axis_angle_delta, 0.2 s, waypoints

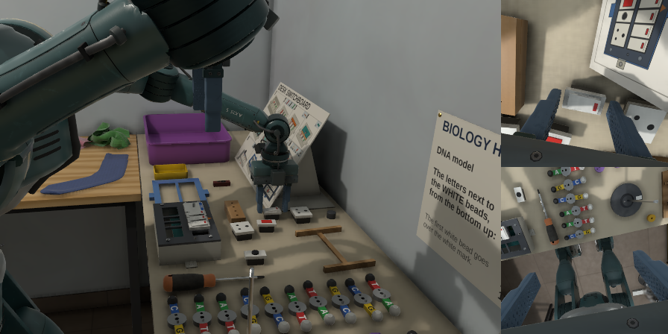R 349 -50 389, 0 0 -100, 0 -100 0, 110. L 582 342 34, 0 0 -100, 100 -5 0, 55. Base. Camera 244 -726 562, 24 91 -35, 97 -24 4

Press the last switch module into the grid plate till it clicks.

right position: 0.0 0.0 0.0
left position: -0.1 0.0 -0.3; rotation: 0.28 -0.90 -0.34 0.1
base: 0.0 0.0 0.0
